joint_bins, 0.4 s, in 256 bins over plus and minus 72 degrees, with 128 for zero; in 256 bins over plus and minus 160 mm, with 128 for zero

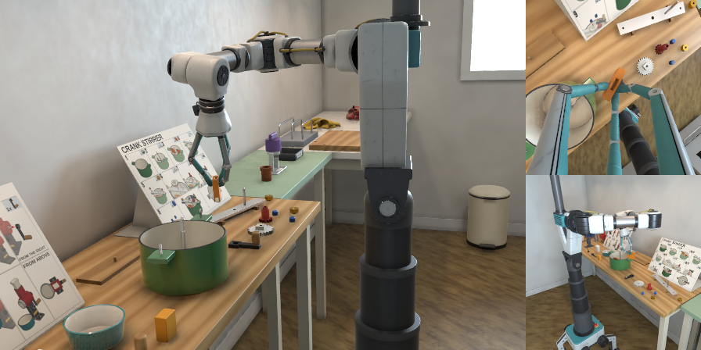R joints 90 39 -93 114 -101 102 58, 428 -154 190, 9 -28 -95, -96 -29 0, 9, tips 0 -15 199, 5 7 197, -5 7 197. Torso joints 464. Base. Camera -14 1135 542, 24 -94 -24, -97 -23 -4

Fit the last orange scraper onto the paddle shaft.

127 102 126 103 132 131 152 11 128 128 128 128 128 128 128 128 128 127 128 128 128
